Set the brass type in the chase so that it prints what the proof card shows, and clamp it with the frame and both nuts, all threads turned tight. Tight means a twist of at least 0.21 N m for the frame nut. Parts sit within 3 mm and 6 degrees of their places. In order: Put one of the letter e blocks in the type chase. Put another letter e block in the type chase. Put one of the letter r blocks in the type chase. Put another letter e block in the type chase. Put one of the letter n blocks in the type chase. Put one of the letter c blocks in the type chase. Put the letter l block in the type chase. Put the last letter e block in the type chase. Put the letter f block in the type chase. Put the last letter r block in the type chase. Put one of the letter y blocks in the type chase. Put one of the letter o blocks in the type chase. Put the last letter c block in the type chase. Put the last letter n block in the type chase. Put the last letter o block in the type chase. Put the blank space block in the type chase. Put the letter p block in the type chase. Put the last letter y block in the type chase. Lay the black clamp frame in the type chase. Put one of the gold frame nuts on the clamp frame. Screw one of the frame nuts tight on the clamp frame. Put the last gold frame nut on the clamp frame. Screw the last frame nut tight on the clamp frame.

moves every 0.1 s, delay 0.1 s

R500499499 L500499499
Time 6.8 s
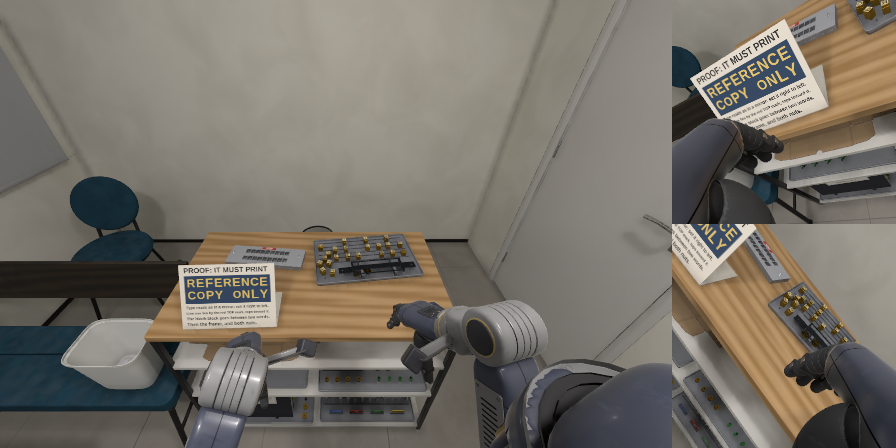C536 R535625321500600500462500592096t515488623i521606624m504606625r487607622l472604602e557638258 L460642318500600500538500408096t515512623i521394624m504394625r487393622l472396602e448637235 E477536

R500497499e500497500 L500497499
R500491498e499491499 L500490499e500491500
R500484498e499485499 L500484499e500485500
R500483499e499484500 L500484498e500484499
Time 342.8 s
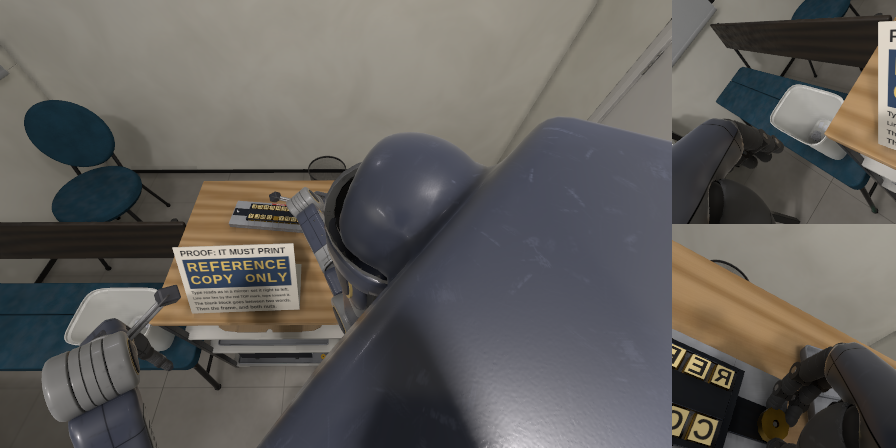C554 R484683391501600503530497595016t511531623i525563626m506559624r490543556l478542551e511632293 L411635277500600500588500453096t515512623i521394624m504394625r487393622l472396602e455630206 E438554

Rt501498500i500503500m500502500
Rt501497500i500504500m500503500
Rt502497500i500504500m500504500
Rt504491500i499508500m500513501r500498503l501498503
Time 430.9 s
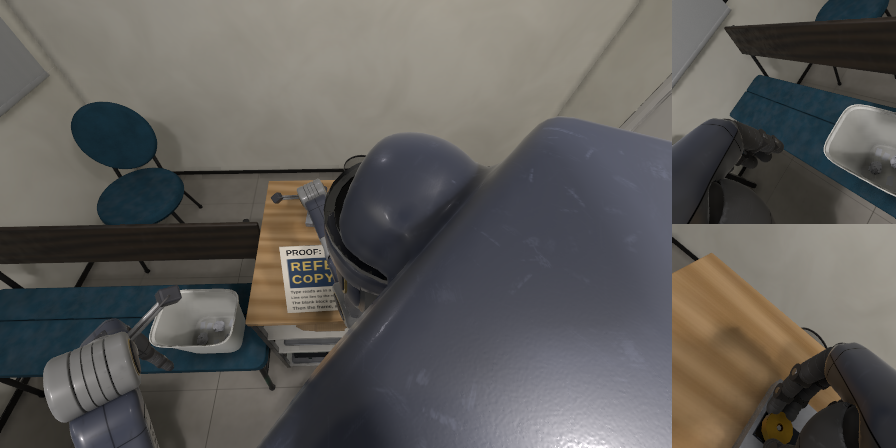C554 R479683399500600503494497600018t513529624i524560625m507564626r490540558l479540552e511631298 L411635277500600500588500453096t515512623i521394624m504394625r487393622l472396602e455630205 E438554

Rr499501499l500501499
hold
hold
R502500499500504500500t507529489r500502499
R502500499500508500500
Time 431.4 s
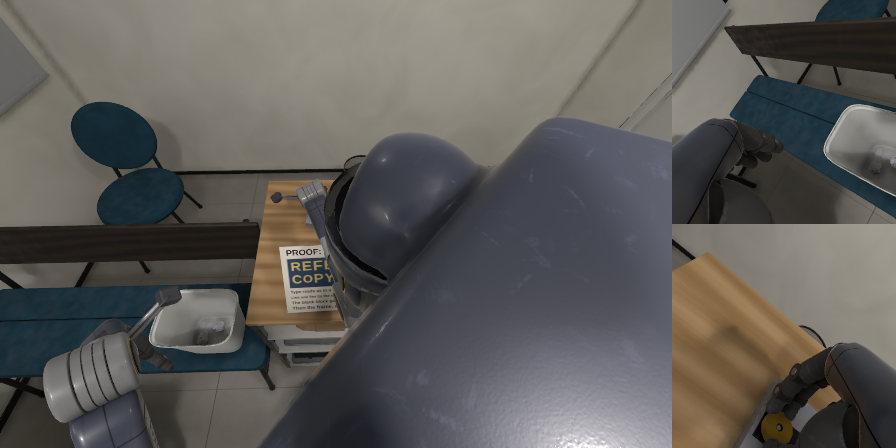C554 R479683399500600504495496600018t513529624i524560625m508564625r490541556l478541551e511631298 L411635277500600500588500453096t515512623i521394624m504394625r487393622l472396602e455630205 E438554

R502500499499509500500
R502500499499510500500
R502500499500510500500
R503500499500510500500t510529488m497482491
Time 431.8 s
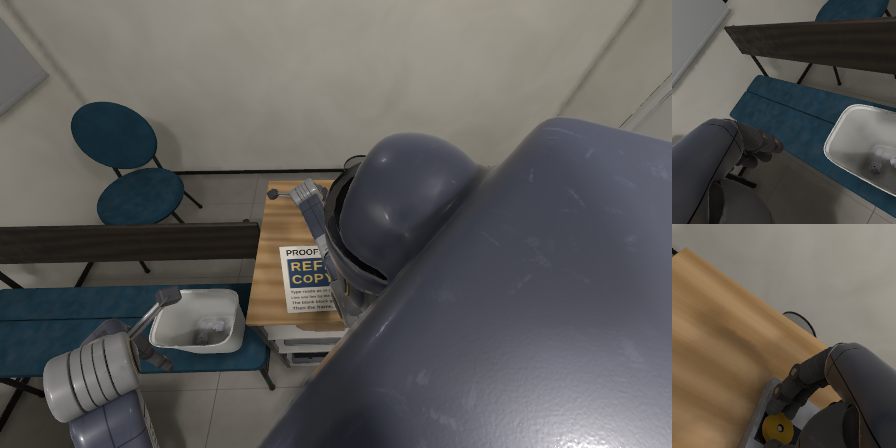C554 R479683399500600503509497600018t512529624i524559625m508564626r490543556l478542551e510630299 L411635277500600500588500453096t515512623i521394624m504394625r487393622l472396602e455630205 E438554

R503500499500510500500
R503500499500510500500
R504500499500510500500t512529488i498491496m497480491
R504500499500510500500
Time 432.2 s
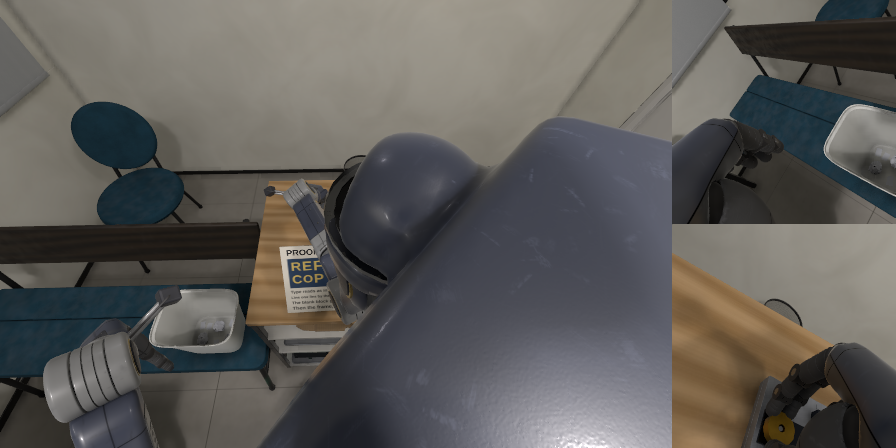C554 R479683399500600504522496597018t511529624i524559625m508565626r490543556l478542551e509630300 L411635277500600500588500453096t515512623i521394624m504394625r487393622l472396602e455630205 E438554

R504500499499507500500
Rt512529489i496489496m501484493
hold
hold
Rt507515496i498494498m501492497
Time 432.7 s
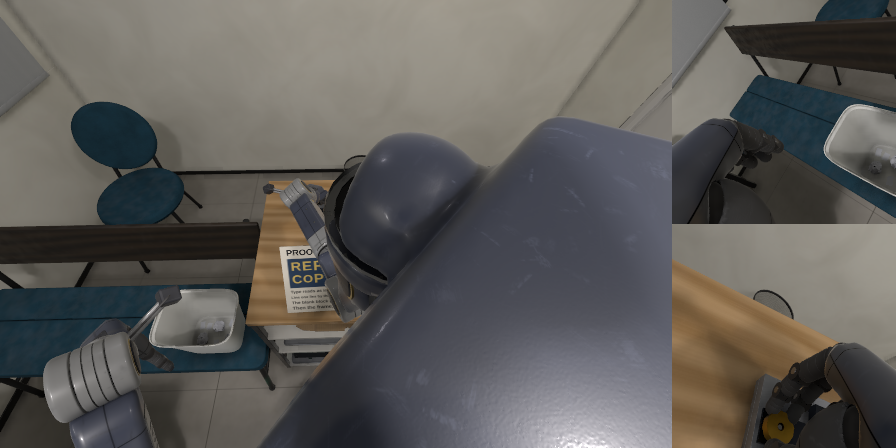C554 R479683399500600503528497596017t512529624i525560625m504563625r490543556l478542551e508630301 L411635277500600500588500453096t515512623i521394624m504394625r487393622l472396602e455630205 E438554

Rt500501500i500499500m499500500
Rt500499500i501501500m499501500
Rt500498500i500502500m499503500
Rt500498499i500503499m499504500
Rt501494499i500508499m500509500r500499502l500499501
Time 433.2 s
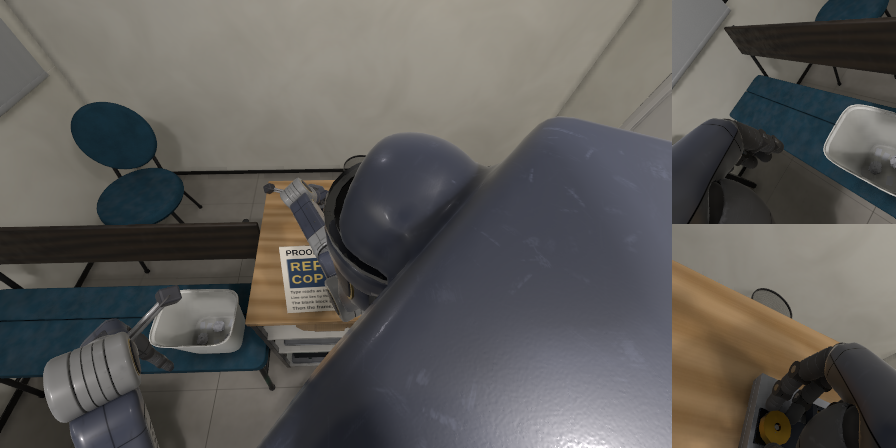C554 R479683399500600503529497596022t511526624i525563625m503564625r490543556l478542551e508630301 L411635277500600500588500453096t515512623i521394624m504394625r487393622l472396602e455630205 E438554

Rt503493500i499510500m501511500r500497503l501497503
Rt503495501m501511501r500498506l501498505
Rt502499501i499503501m503504500r500499504
Rm502499500l500500502
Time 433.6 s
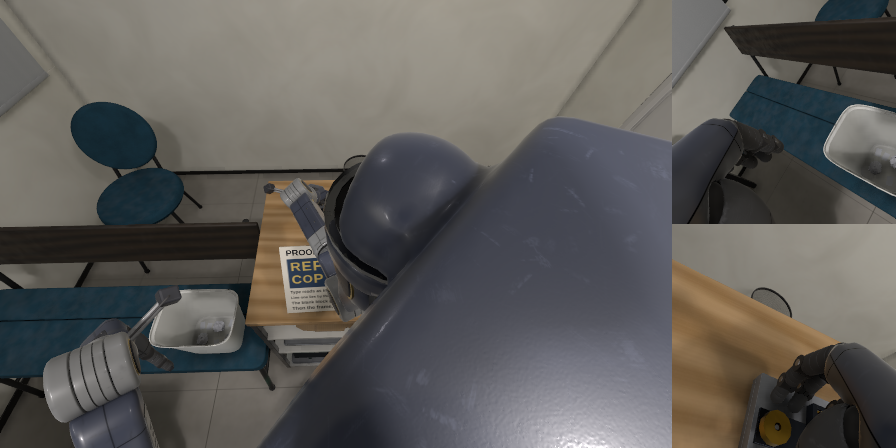C554 R479683399501600503529497596040t514520624i524573625m505576625r490541561l479539556e508630301 L411635277500600500588500453096t515512623i521394624m504394625r487393622l472396602e455630205 E438554

R500498498500490500500i499500500r500500502l500500502
R500497498500472500500e512503492
R501497498500461499500m500499500r500500502e519502494
R501498499500457499500r500500502l500500502e523499502
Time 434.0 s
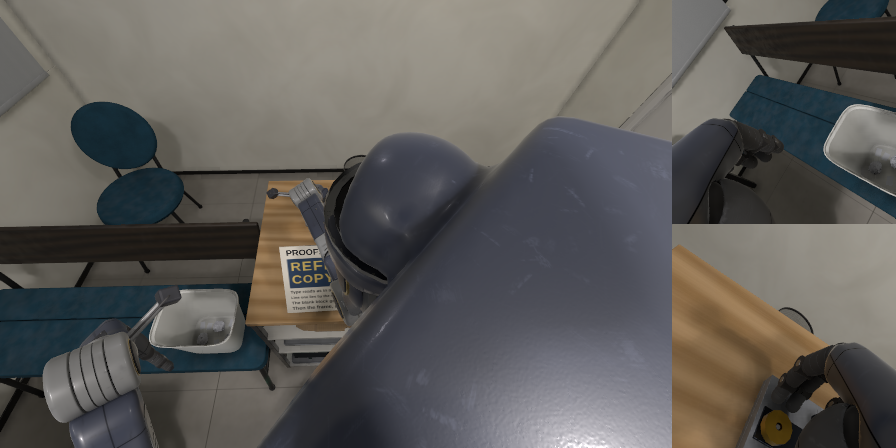C554 R479683399500600503494497600038t514521624i523573625m506574625r490541563l478539557e513631299 L411635277500600500588500453096t515512623i521394624m504394625r487393622l472396602e455630205 E438554

R501500499501466499500r500500502e520498506
R501500499501484500500r500500502
R500499499l501500501
hold
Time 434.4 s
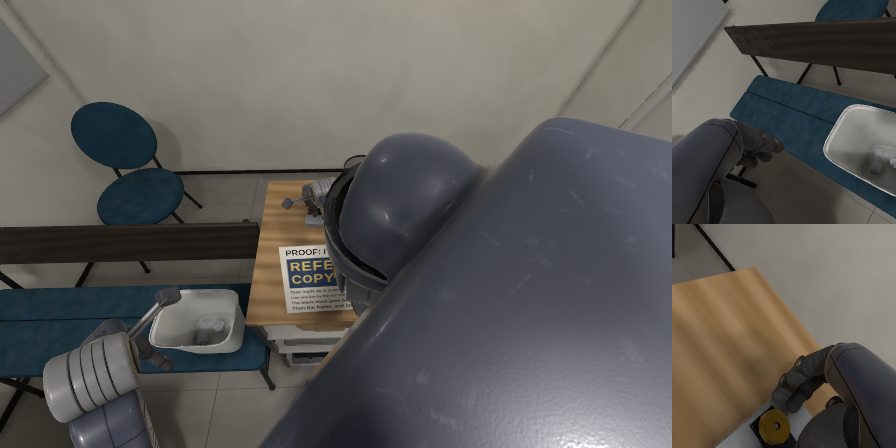C554 R479683399500600503464497593038t514521624i523573625m506573625r490540565l478539559e518630300 L411635277500600500588500453096t515512623i521394624m504394625r487393622l472396602e455630205 E438554

hold
Rt501505500i500496500m500496500
R501500498
R501500498500504500500i500496500m500496500
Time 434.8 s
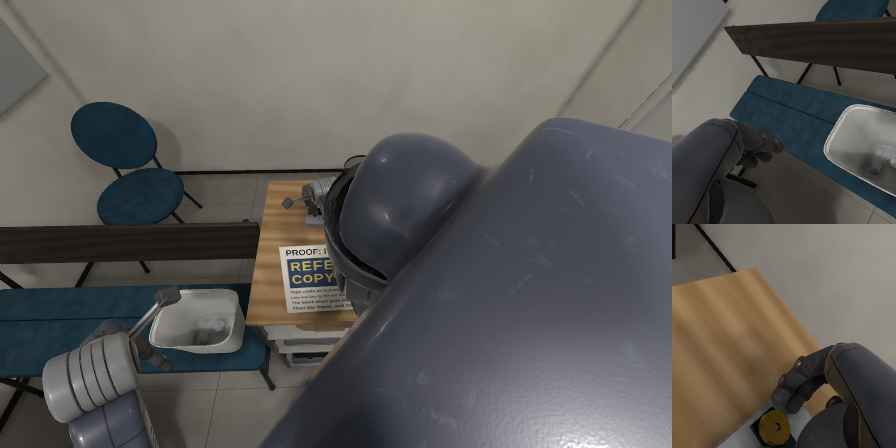C554 R479683399500600503464497593033t515523624i523571625m506571625r490541566l479539560e518630301 L411635277500600500588500453096t515512623i521394624m504394625r487393622l472396602e455630205 E438554

R500499499500508500500t500504500i500496500m500496500
R499499499500509501500i500496500m500496500
R500499499500509501500t500504500i500496500m500496500
R501499499500509500500t500499500i500496500m500496500
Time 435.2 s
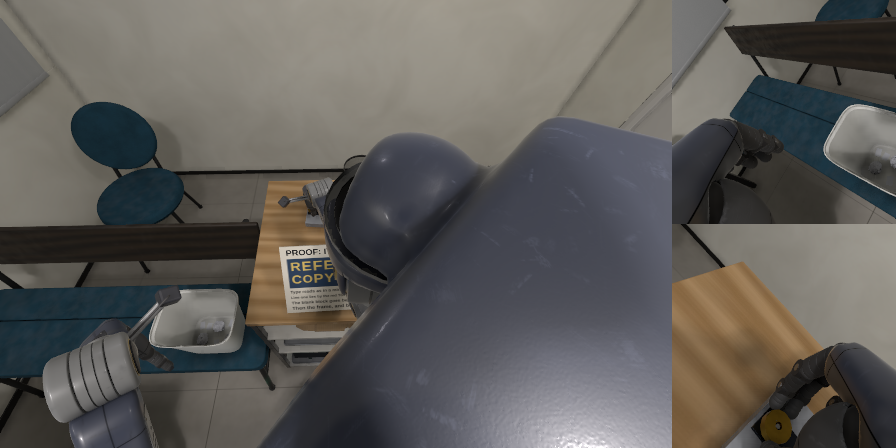C554 R479683399500600503475497597025t515527624i523566625m506566625r490541566l479539560e517630300 L411635277500600500588500453096t515512623i521394624m504394625r487393622l472396602e455630205 E438554

R501499499500509500500i500496500m500496500
R500499499500509500500t500502500i500501500m501500500
R500499498500509500500t501513497i499496499m500496498r500500499l500500499
R501500498500509500500t502524493i499491497m500491496r500500497l500500497
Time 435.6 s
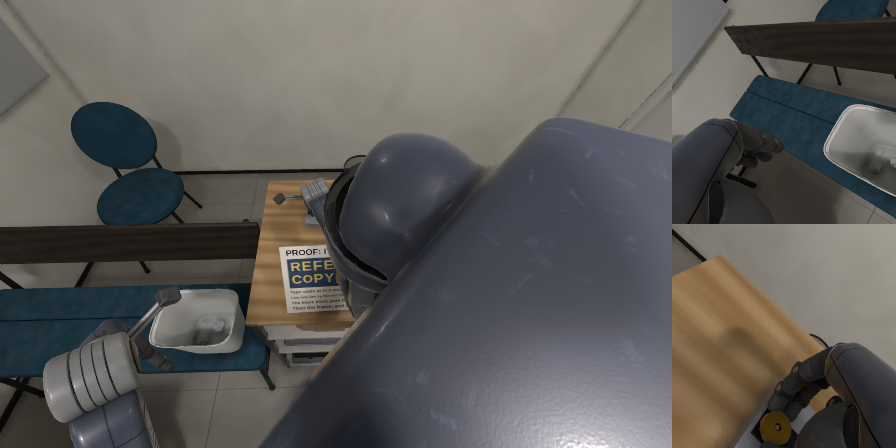C554 R479683399500600503490497599022t515528624i524564625m507565625r490541566l479539559e515630300 L411635277500600500588500453096t515512623i521394624m504394625r487393622l472396602e455630205 E438554

R501499499500509500500t503529489i498486495m499486494
R501499499500509500500r500500497l501500497
R501499500500509500500t504528489i498486495m499484493r500500497l501501497
R501499500500509500500
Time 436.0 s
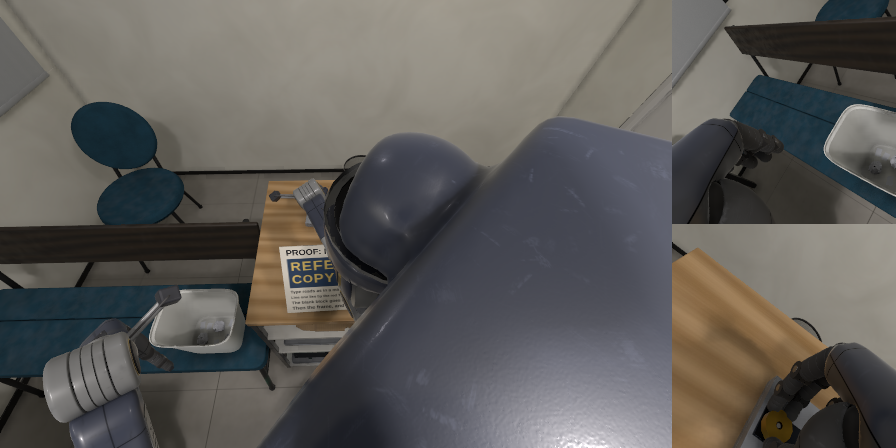C554 R479683399500600503504497600018t513530624i524563625m506563625r490540562l479539556e514630301 L411635277500600500588500453096t515512623i521394624m504394625r487393622l472396602e455630205 E438554

R501499499500509500500m500486494r500500497l500500498
Rt506528489l500500498
Rr500501497l500500498
hold
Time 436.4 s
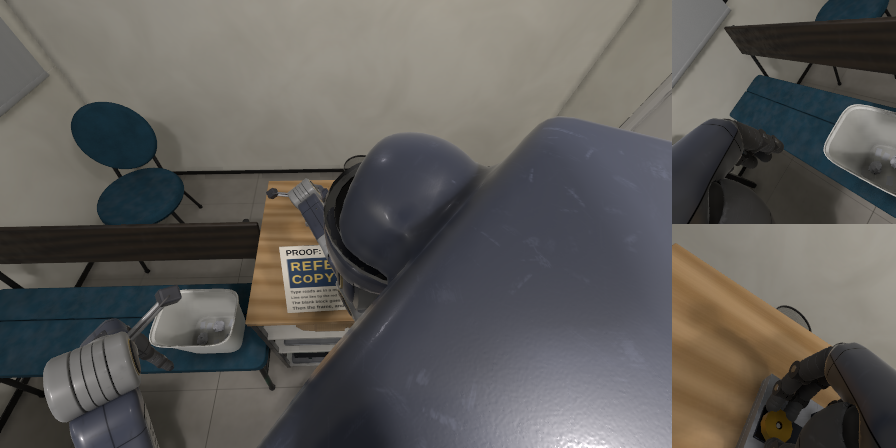C554 R479683399500600503512497599018t512530624i525562625m507563625r490540559l479540553e514630301 L411635277500600500588500453096t515512623i521394624m504394625r487393622l472396602e455630205 E438554

hold
R501499499500504501500t508528489m499486494r499501499l500501499
R501499500501508501500
R501499500501510500500
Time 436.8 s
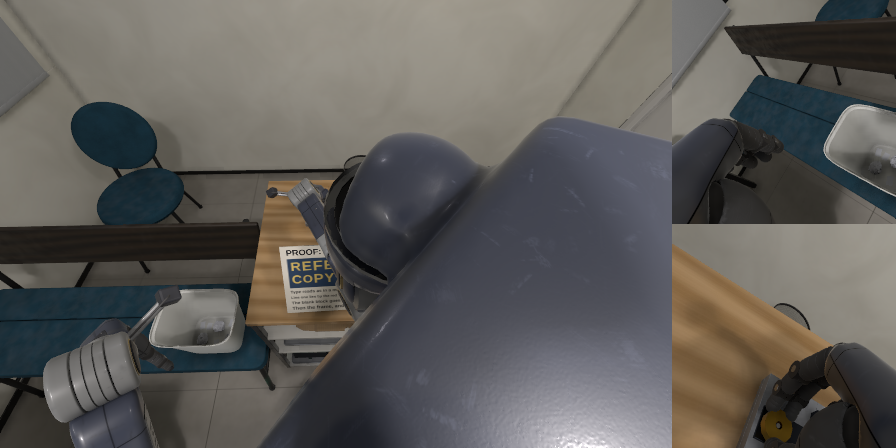C554 R479683399500600503517497598017t512530624i525562625m507563625r490542557l478541552e513630302 L411635277500600500588500453096t515512623i521394624m504394625r487393622l472396602e455630205 E438554

R501499499500510500500t509528489r500501499l500501499
R501499500500510500500
R501499500500510500500t511528489i496487495r500501499
R501499499500510501500
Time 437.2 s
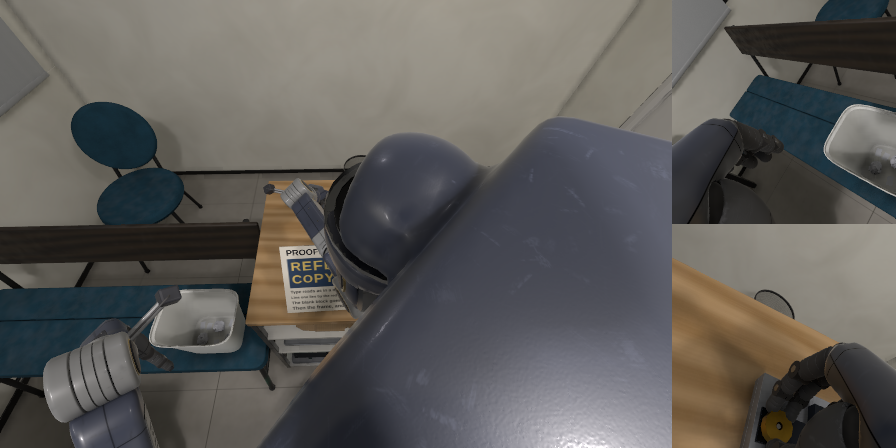C554 R479683399500600503529497596017t510530624i525562625m507563625r490543556l478541551e512630303 L411635277500600500588500453096t515512623i521394624m504394625r487393622l472396602e455630205 E438554

R501499499500509500500t513529489i496486495
R500499500500509500500
R500499500501509500500
R499499500501506500500t514529488m499488495
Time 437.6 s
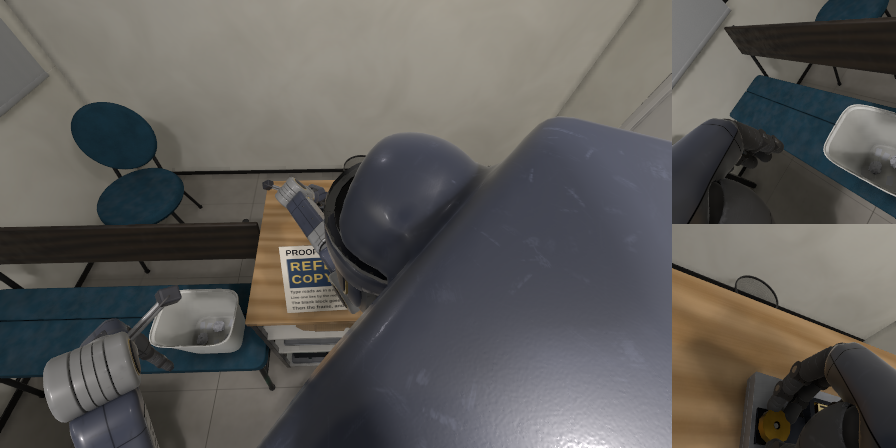C554 R479683399501600503544497590017t511530624i524562625m507562624r490543556l478542551e510629306 L411635277500600500588500453096t515512623i521394624m504394625r487393622l472396602e455630205 E438554

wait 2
Rt512523492i497489496m499491496
R499499500t504508498i499496499m500497499
Rt500499500i500501500m500501500
Rt500498500i501502500m500502500
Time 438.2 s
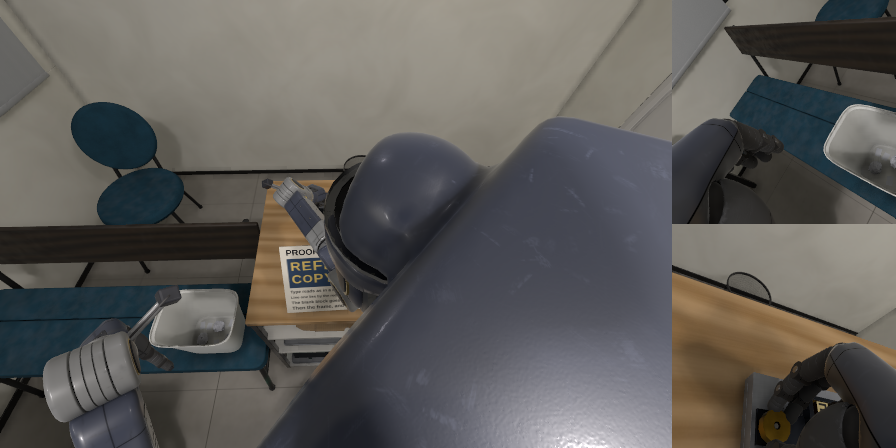C554 R479683399501600503545497589018t510529624i524563625m506562625r490543556l478542551e510629306 L411635277500600500588500453096t515512623i521394624m504394625r487393622l472396602e455630205 E438554

Rt501497500i500504500m500503500
Rt502497500i500504500m500504500
Rt504492500i500508500m500510500r500498504l500499504
Rt504493500r500499504l500499503
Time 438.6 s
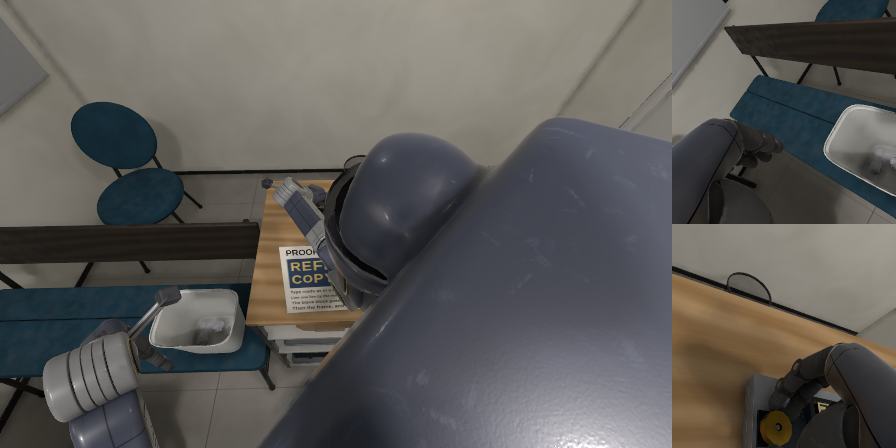C554 R479683399501600504546497589027t511525624i524567625m506566625r490543556l478541551e510628306 L411635277500600500588500453096t515512623i521394624m504394625r487393622l472396602e455630205 E438554

Rt503496500m500505500r500498507l501498505
Ri499502501m500501501l500500503
R501498498t501501501r500500503l500500503
R501494498r500500502l500500503
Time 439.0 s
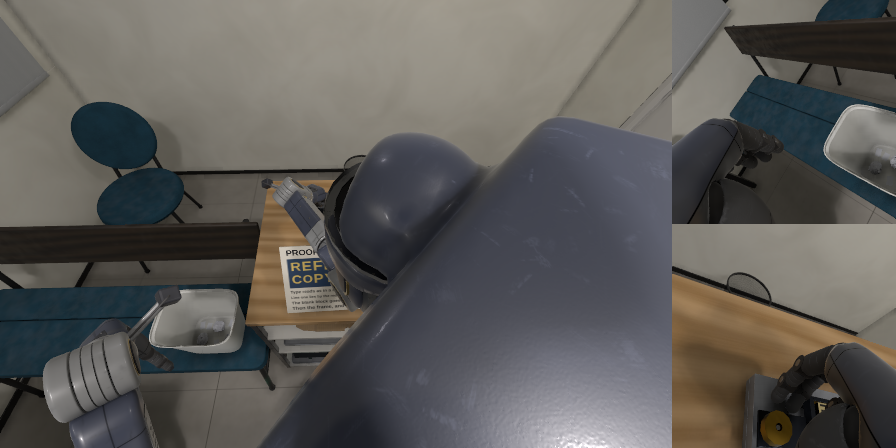C554 R479683399501600504546497589039t514520624i524573626m506573625r490540563l478540556e510628306 L411635277500600500588500453096t515512623i521394624m504394625r487393622l472396602e455630205 E438554

R500490499t501501500r500500502l501500502
R500486499
R501482499t500497500i500503500m500503500r500500502l501500501
R506481498499498501500t500492500i500507500m500507500r500500501
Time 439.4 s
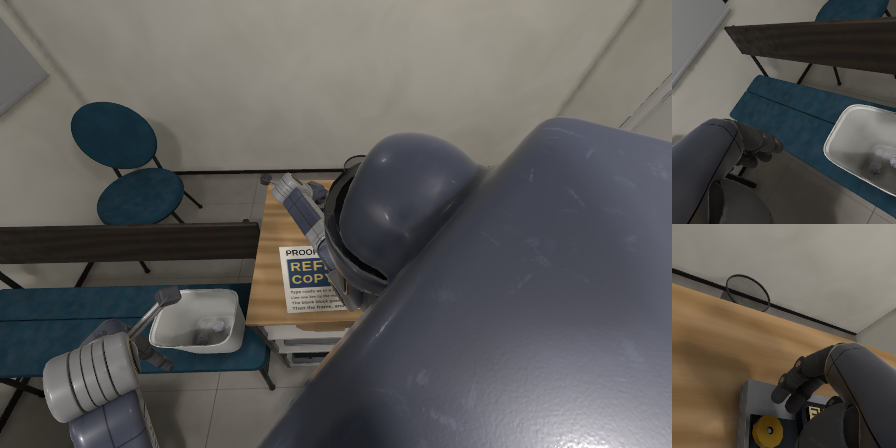C554 R479678399500600504546496589037t515521624i523573626m506573626r490540565l479540558e510629306 L411635277500600500588500453096t515512623i521394624m504394625r487393622l472396602e455630205 E438554

R512480496499496501500t500493500l500499501
R519477494500495500500
R525474494500494500500
R531471493499493500500
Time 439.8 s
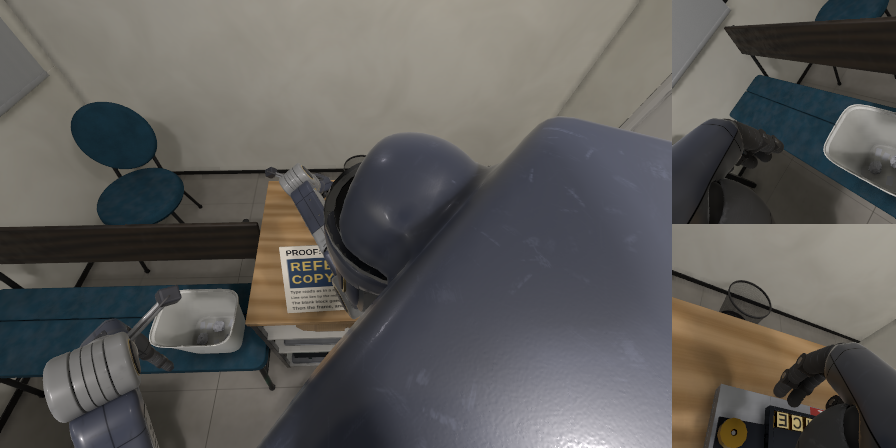C554 R485669397500600503540497592051t515514624i523580626m506580626r490540566l479539560e512630303 L411635277500600500588500453096t515512623i521394624m504394625r487393622l472396602e455630205 E438554

R535469492499493500500
R536469491500493500500
R537470491500493499500e508501493
R538471491499493499500
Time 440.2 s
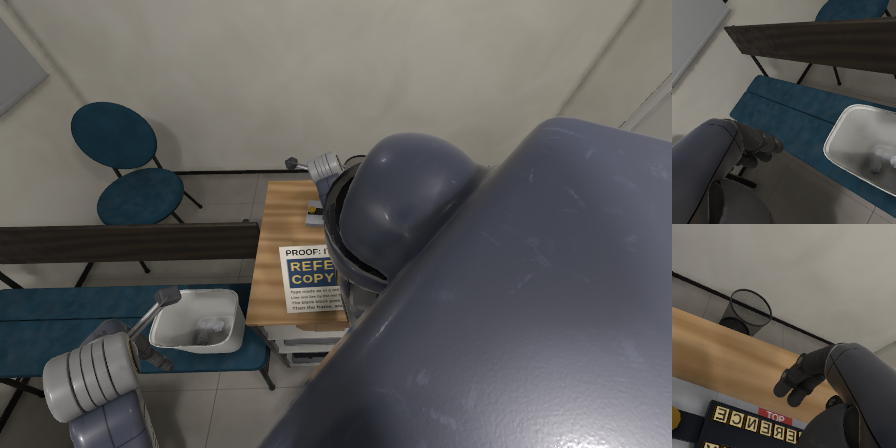C554 R500656394499600502530498595052t515513624i523580626m506580626r490540566l478539560e514631297 L411635277500600500588500453096t515512623i521394624m504394625r487393622l472396602e455630205 E438554

R539472491499493500500
R538473491499493500500
R536475491499493500500
R532480492499493500500
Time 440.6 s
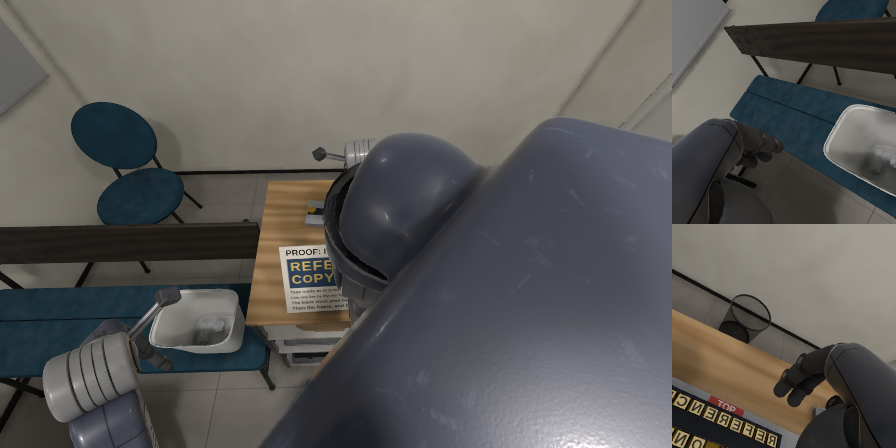C554 R519643390499600501518499598052t515513624i523580626m506580626r490540566l478539560e518631297 L411635277500600500588500453096t515512623i521394624m504394625r487393622l472396602e455630205 E438554

R527486494500494499500
R519493495500495499500
R512497496500496500500
R506499497
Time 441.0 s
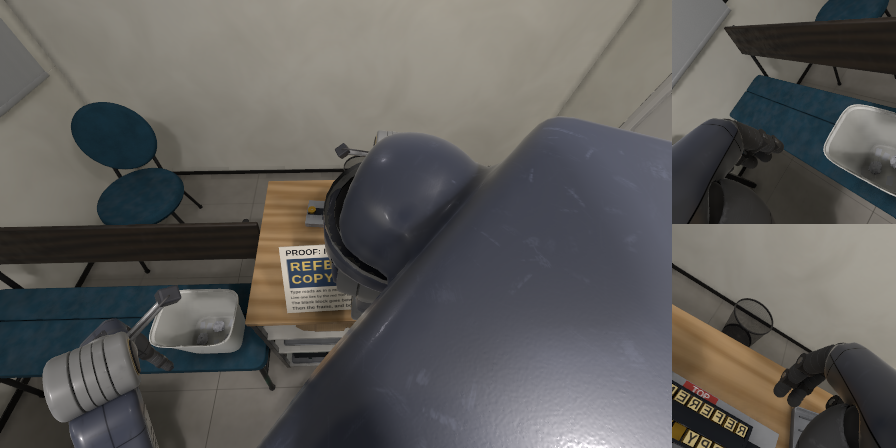C554 R527639388500600501510499599052t515513624i523580626m506580626r490540566l478539560e519631298 L411635277500600500588500453096t515512623i521394624m504394625r487393622l472396602e455630205 E438554

R502499498500499500500
hold
hold
hold
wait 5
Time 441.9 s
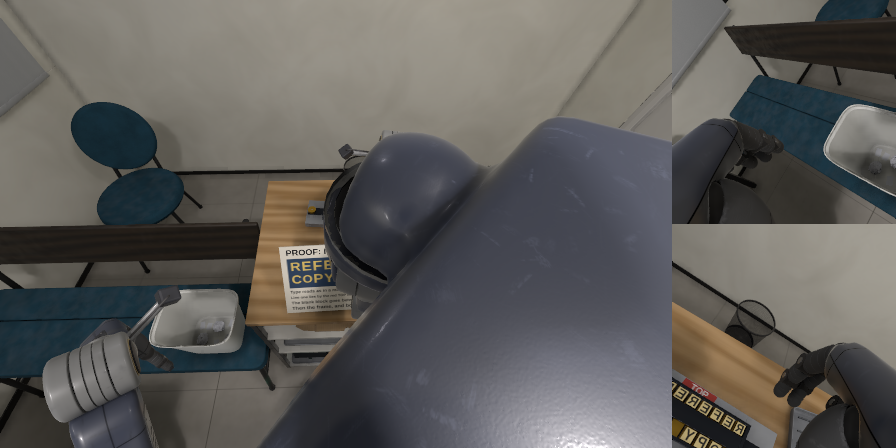C554 R528639388500600500509500600052t515513624i523580626m506580626r490540566l478539560e519630298 L411635277500600500588500453096t515512623i521394624m504394625r487393622l472396602e455630205 E438554

hold
R501500499
hold
hold
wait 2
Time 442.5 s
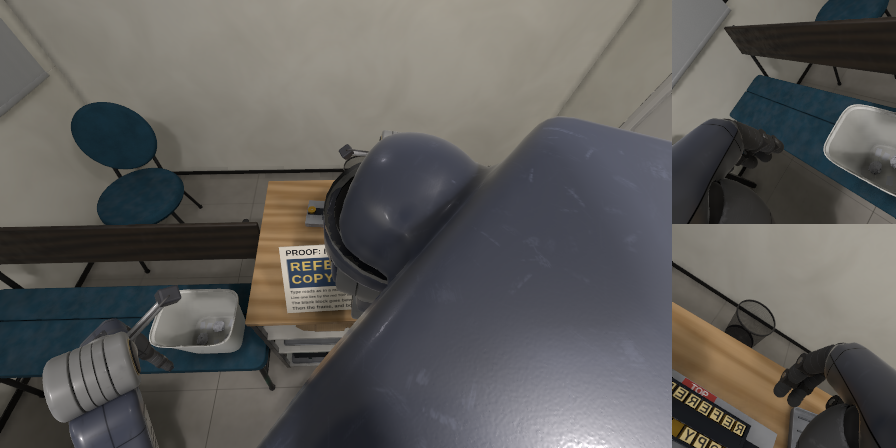C554 R528639388500600500509500600052t515513624i523580626m506580626r490540566l478539560e519630298 L411635277500600500588500453096t515512623i521394624m504394625r487393622l472396602e455630205 E438554

done
